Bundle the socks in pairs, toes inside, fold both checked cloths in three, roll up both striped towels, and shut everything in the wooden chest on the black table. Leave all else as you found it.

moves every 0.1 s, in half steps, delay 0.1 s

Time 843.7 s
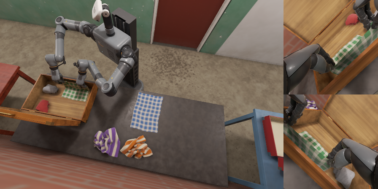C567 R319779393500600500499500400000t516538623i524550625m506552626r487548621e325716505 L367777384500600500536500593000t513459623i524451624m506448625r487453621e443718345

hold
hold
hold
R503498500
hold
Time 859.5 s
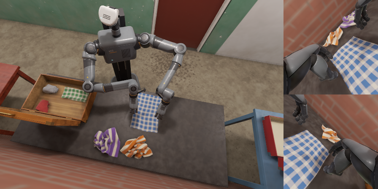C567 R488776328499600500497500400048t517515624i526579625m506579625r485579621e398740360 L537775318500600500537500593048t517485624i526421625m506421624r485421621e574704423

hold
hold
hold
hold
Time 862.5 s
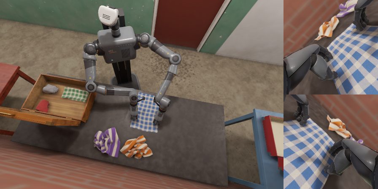C567 R488807321500600500497500400048t517515624i526579625m506579625r485579621e400749365 L536805311500600500537500593048t517485624i526421625m506421624r485421621e567720412

R502514501 L499514502
R500512500 L499512502
R500508500 L500508500
hold
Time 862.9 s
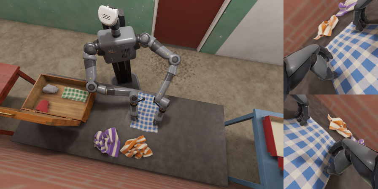C567 R488808322500600500498500400048t517515624i526579625m506579624r485579621e400749365 L535806311500600500537500593048t517486624i526421625m506421624r485421621e567721412

hold
R499506502t500504500i500497500m500498500r500497500 L502506504t500495500i500503500m500502500r500503500
R499506504t500506500i500495500m500496500r500495500 L503506505t500493500i500505500m500504500r500505500
R499506507t500506500r500495500 L502506507
R499506507t500505500i500495500m500496500r500495500 L502506507t500494500i500505500m500504500r500505500
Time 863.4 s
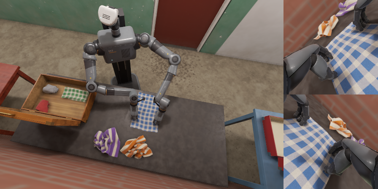C567 R488808322500600500498500400043t517517624i526576625m506577624r485576621e400750365 L536806312500600500537500593042t516482624i526424625m506423624r485424621e567721412

R499506504t500504500i500495500m500496500r500494500 L503506505i500505500m500504501r500505500
R499506504t500504500m500496500 L503506505t501495500m500504500r500505500
R499506507i500495500m500496500r500494500 L504506508t501495500i500505500m500505500r500505500
R499506507t500504500i500495500m500496500r501494500 L504506508t501495500i500505500m500505500r500505500
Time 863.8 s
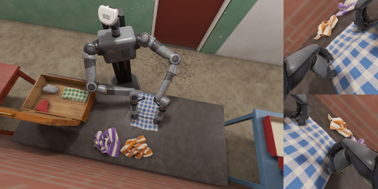C567 R488808324500600500498500400034t516522623i526571625m506572624r485570621e400750366 L536806313500600500537500593033t516478624i526429625m506428624r485430621e568720413

R499506507t501504500i500495500m500496500r501494500 L505506507t501495500i500505500m500505500r500505500
R498506506t501504500i500495500m500496500r501494500 L503506505t500495500i500505500m500505500r500505500
R498506506t501504500i499495500m500496500r501494500 L502506507t500495500i500505500m500505500r500505500
R498506506502502501500i499494500m500496501r501494500e500496497 L504506508t500495500i500505500m500505500r500505500
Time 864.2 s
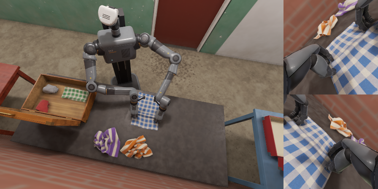C567 R488808325500600500498500400024t517527623i525567625m506568624r486562621e400750366 L537806314500600500537500593022t516473624i525435625m506433624r486436621e569720414

R499508507t500503500i499494499m500496500r501494500 L505506507t501495500i499505500m500505500r500505500
R499508507t500503500i499494499m500495500r501494500 L505506507t501495500i499506500m500505500r500505500
R498508509t500504500i499494500m500495500r501494499 L505506507t501494500i499506500m500505500r500505500
R499506507t500503500m500496500r501494499 L504506508t500494500i499507500m500505500r500505500
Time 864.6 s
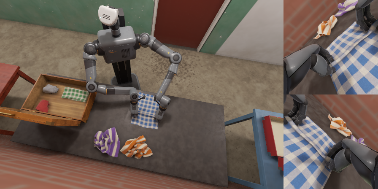C567 R488808326500600500497500400014t517531623i525560624m506563624r487555621e400750366 L537806316500600500537500593012t517468624i525439625m506439625r486442621e569720415

R498506506t500503500i500496500m500496500r501494500 L507506508501500498500t500494499i499508499m500505500r500505500
R498508509t500503500i499494499m500495500 L507508508t500492499i499509499m500506500r500505500
R498508506t500504500i499493499m500495500r500497500 Li500503499m500506500r500506500
Rm500495500 Lt500495500m500506500r500505500
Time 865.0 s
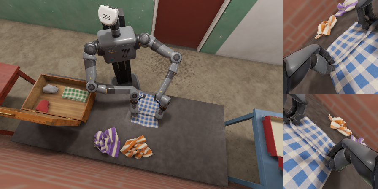C567 R489808327500600500497500400005t517535623i524556625m506557624r487549621e400750366 L537806317500600500537500593001t517462624i524445626m506444625r487448621e570720416

Rt500504500i500495500m500495500 L505508504t500498499m500507499
Rt500504500i500495499m500495500 Lt502483494i499513496m500505497
Rt500505500i499494499m500495500 Lt504468485i498523491m500510494
Rt501510497i499493497m500497498 Lt507457475i498529486m500512492
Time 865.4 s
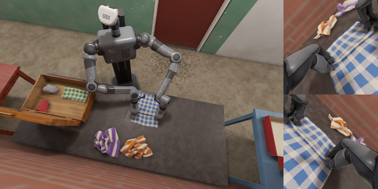C567 R489808327500600500497500400002t517535624i524553625m506554625r487548621e400750366 L537806317500600500537500593000t517462624i524446625m506447625r487452621e570720416

Rt503526490i499484494m500492496
Rt506540479i498475488m500487493 L503506500
Rt506543476i498472486m500485493 Lt507459476
hold
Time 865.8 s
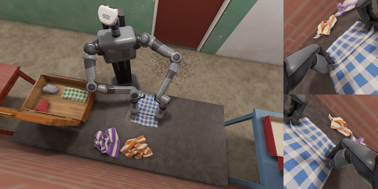C567 R489808328500600500497500400000t517536624i524551625m506554625r487548621e400750366 L537806317500600500537500593000t516461624i524447625m506446625r487452621e570720416

hold
Rm500485492
R496508499
R497500500 L503498500
R497492500 L503490500
R497484500 L503484500
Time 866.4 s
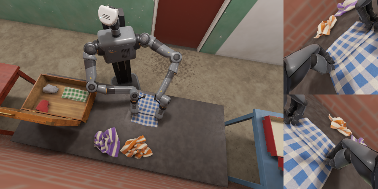C567 R489808328500600500497500400000t517536624i524551625m506554626r487548621e400750366 L537806317500600500537500593000t516460624i524447625m506446625r487452621e570719417

R499478502500502500500 L500478500500502500500
R499478502 L500478500e503482502
R500474500 L500474500e503480500
R500456503 L500458503e506472505
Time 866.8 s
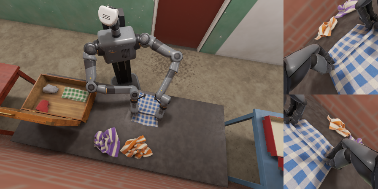C567 R489803328500600500496500400000t516536624i524551625m506554626r487548621e399749365 L537802317500600500538500592000t516460623i524447625m506445625r487452621e571716417

R501436506 L502436504
R499426507 L501424506
R499426507e501474486 L501422506
R499426507e502472484 L502424507
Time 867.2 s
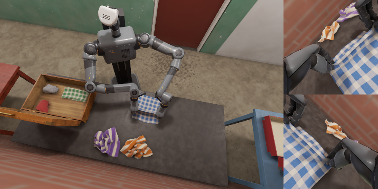C567 R489790329500600500496500400000t516536624i524551625m506554626r487548621e399745362 L537788318500600500538500592000t516460623i524447625m506445625r487452621e573708421

R501426506e504474485 L501424506
R501426508e507476488 L501424506
R499424507 L502424507
R499426507 L502424507
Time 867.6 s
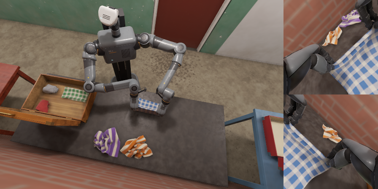C567 R489774330500600500496500400000t516536624i524551625m506554626r487548621e400739360 L538772319500600500538500592000t516460623i524447625m506445625r487452621e574701425

R501428508 L502424507
R499426507e510462485 L501424506
R499424507e505440478 L502422504
R499426507e499424476 L502424507
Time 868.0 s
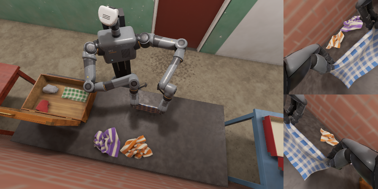C567 R489758332500600500496500400000t516536624i524551625m506554626r487548621e402731356 L538756321500600500538500592000t516460623i524447625m506445625r487452621e575695428

R498428506499498502500e493422479 L499426507500498500500
R485442493499492502500e474422484 L488440503500494500500
R473454479500486500500e453430491 L476452499500488500500
R465460470501482498500e448450497 L466460498500484500500
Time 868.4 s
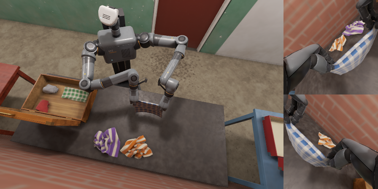C567 R488744331500600499499499400000t516536624i524551625m506554626r487548621e398715353 L536742322500600500535500594000t516460623i524447625m506445625r487452621e574691429

R462462467500482500500 L464460500500482500500
R464462471500482500500 L467460499500482500500
R467460471500482500500 L467458499500482500500
R467460471500484500500 L467462499500484500500
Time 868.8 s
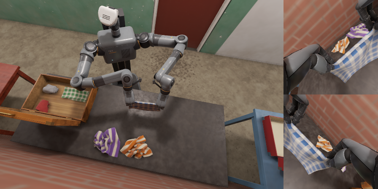C567 R480735324500600500512500401000t516536624i524551625m506554626r487548621e388710354 L529734322500600500522500598000t516460623i524447625m506445625r487452621e573689427

R465462470500484500500 L464462500500484500500
R464462469500482500500 L464460500500484500500e488480483
R465462470500482500500t507543476 L467460499500484500500e487478482
R467460471500484500500 L467460499500484500500
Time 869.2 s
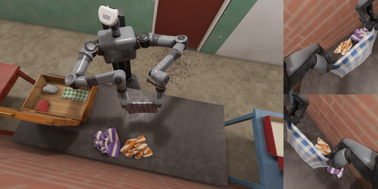C567 R473727318500600500525500403000t516536624i524551625m506554626r487548621e380707355 L522725321500600500510500599000t516460623i524447625m506445625r487452621e571685424

R466462473500484500500 L466462501500482500500
R462466470500480500500 L456468504500478500500
R459472468500476500500 L448472507501476498500
R456474468500474500500e473504512 L443472511501476498500
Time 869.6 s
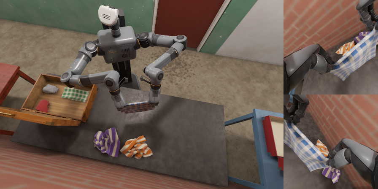C567 R466719312500600500538500408000t517536624i524551625m506554626r487548621e373705358 L514718322500600500495500600000t516460623i524447625m506445625r487452621e567682418

R456474468498474499500 L441472510500476500500
R458474469498474499500 L444474509500474500500
R460474470500474500500 L444474509500474500500e463474466
R461472469500476500500 L444474509500474500500e458470466
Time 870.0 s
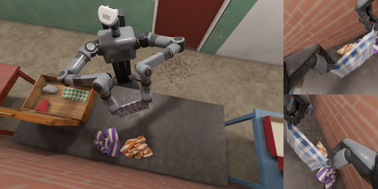C567 R456714305500600500556500417000t517536624i524551625m506554626r487548621e368705360 L501712324500600500476500597000t516460623i524447625m506445625r487452621e560677411

R464476471500478500500 L447476509500478500500
R475484483500486500500 L467484507501486498500
R492494494 L490494503
hold
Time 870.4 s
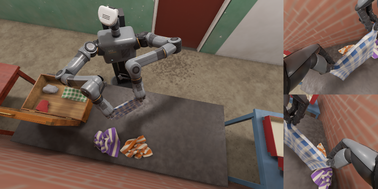C567 R450710300501600500566500425000t517537624i524551625m506554626r487548621e367705361 L492708325501600500463500593000t515459623i524448625m506445625r487452621e554674406

R504500501499500502500
R502500501 L502500501499500502500
hold
R497500500
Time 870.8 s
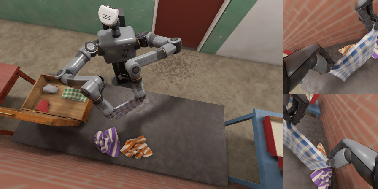C567 R450710300500600500566500425000t517537624i524551625m506554626r487548621e367705361 L493708325500600500463500593000t515459623i524448625m506445625r487452621e555674406

R497502500
hold
R500500500
hold
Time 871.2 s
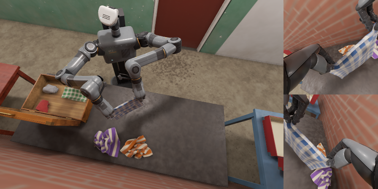C567 R450710300500600500566500425000t517537624i524551625m506554626r487548621e367705361 L493708325500600500463500593000t515459623i524448625m506445625r487452621e555674406

hold
hold
hold
hold
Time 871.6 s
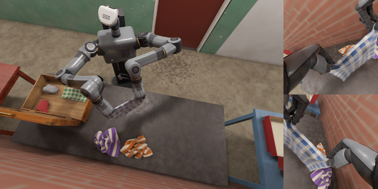C567 R450710300500600500566500425000t517537624i524551625m506554626r487548621e367705361 L493708325500600500463500593000t515459623i524447625m506445625r487452621e555674406

B500500494
B500500485
B500500472
R494500501 L496500499 B500500461
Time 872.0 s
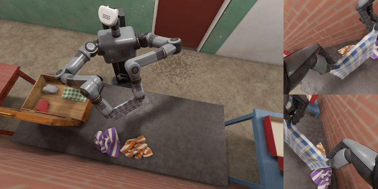C567 R446710300500600500564500423000t517537624i524551625m506554626r487548621e363705364 L490708324500600500466500594000t515459623i524447625m506445625r487452621e553674402

R493500499 B500500452
B500500443
R497500500 L497498500 B500500437
B500500431
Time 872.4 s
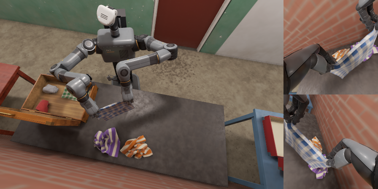C567 R422710302500600500552500414000t517537624i524551625m506554626r487548621e349705379 L468708319500600500480500598000t515459623i524447625m506445625r487452621e541674386

B500500426
R499498502 B500500421
R496498502 L498500503 B500500420
Lt508461477 B500500418
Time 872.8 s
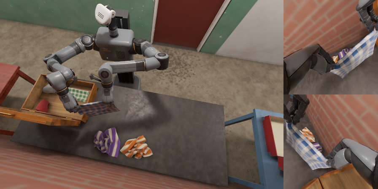C567 R387710312500600500532500405000t516536624i524551625m506554626r487548621e333705404 L436708319500600500502500600000t515459623i524448625m506445625r487452621e522674367

B500500418
B500500421
B500500425
B500500430
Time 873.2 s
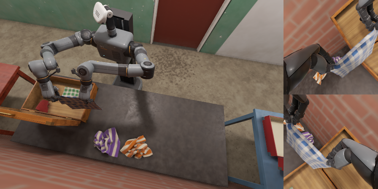C567 R354710330500600500508500400000t516536624i524551625m506554626r487548621e323705433 L403708326500600500526500597000t515459623i524447625m506445625r487452621e498674352

B500500438
R503500500 B500500445
L504498498 B500500453
R504500498 B500500462
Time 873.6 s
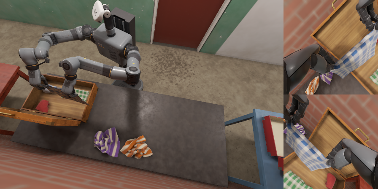C567 R332710350500600500490500400000t516536624i524551625m506554626r487548621e320705454 L380708336500600500543500590000t515459623i524448625m506445625r487452621e479674345

B500500473
L504500498 B500500484
R502498497 L505500497
hold
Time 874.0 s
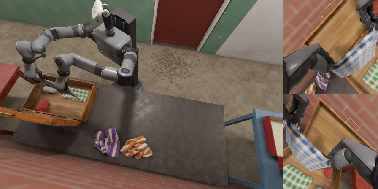C567 R324710359500600500483500401000t516536624i524551625m506554626r487548621e320705461 L371708341500600500549500587000t515459623i524448625m506445625r487452621e473674344

hold
hold
R499500502
hold
